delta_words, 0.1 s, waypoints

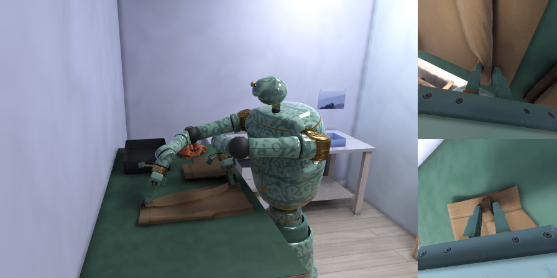R -254 641 1134, -33 82 -47, -16 44 88, 22. L 120 646 1326, 28 91 -29, -15 34 93, 22. Base. Camera 677, 0 30 95, 100 -1 0

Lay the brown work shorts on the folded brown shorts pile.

R left 1 away 3 tipaway 1 L away 2 tipaway 2 B500501500
